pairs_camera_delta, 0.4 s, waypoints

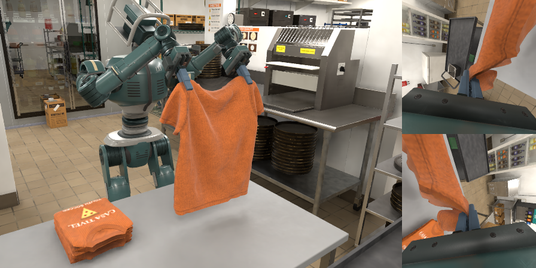R -40 -143 997, 38 86 -33, 41 -48 -78, 3. L 165 -182 1130, 38 87 -32, -42 47 78, 3. Base. Camera 675, 2 -95 -32

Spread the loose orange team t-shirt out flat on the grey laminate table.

R: position x=+0 y=+0 z=+0 rotation rx=-0.1 ry=-0.1 rz=+0.0 grip=-3 | L: position x=+0 y=+0 z=+0 rotation rx=-0.1 ry=+0.0 rz=-0.1 grip=-3 | base forward=+10 left=+7 turn_left=+0.0
